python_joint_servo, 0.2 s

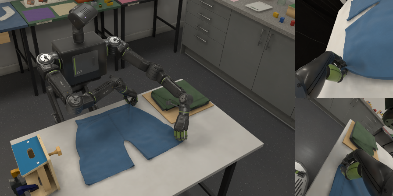R joints 71 -3 -92 102 59 -60 22, 273 202 18, -1 -4 -100, 7 100 -4, 0, tips 17 46 120, 21 60 125, 4 59 124, -12 57 122, -28 58 109. L joints 70 28 -56 33 91 -60 -69, 687 287 16, 18 7 -98, -54 84 -4, 0, tips 17 -44 121, 21 -59 125, 4 -57 124, -12 -55 122, -28 -57 109. Torso joints 318. Base. Camera 1635 -645 1315, -64 46 -62, 56 83 5
right.servo_j([1.235, -0.048, -1.611, 1.784, 1.028, -1.049, 0.381])
right.gripper.move(0.000)
right.move_thumb(0.017, 0.046, 0.120)
right.move_index(0.021, 0.060, 0.125)
right.move_middle(0.004, 0.059, 0.124)
right.move_ring(-0.012, 0.057, 0.122)
right.move_little(-0.028, 0.058, 0.109)
left.servo_j([1.223, 0.489, -0.974, 0.581, 1.595, -1.053, -1.211])
left.gripper.move(0.000)
left.move_thumb(0.017, -0.044, 0.121)
left.move_index(0.021, -0.059, 0.125)
left.move_middle(0.004, -0.057, 0.124)
left.move_ring(-0.012, -0.055, 0.122)
left.move_little(-0.028, -0.057, 0.109)
torso.move(0.318)
base.move(0.000, 0.000, 0.000)

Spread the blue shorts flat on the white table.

right.servo_j([1.234, -0.055, -1.610, 1.775, 1.029, -1.048, 0.379])
right.move_thumb(0.019, 0.063, 0.112)
right.move_index(0.020, 0.045, 0.119)
right.move_middle(0.005, 0.052, 0.122)
right.move_ring(-0.012, 0.055, 0.122)
right.move_little(-0.028, 0.056, 0.109)
left.servo_j([1.217, 0.494, -0.974, 0.587, 1.593, -1.052, -1.211])
left.move_thumb(0.019, -0.063, 0.112)
left.move_index(0.020, -0.043, 0.119)
left.move_middle(0.005, -0.050, 0.122)
left.move_ring(-0.012, -0.054, 0.122)
left.move_little(-0.028, -0.056, 0.109)
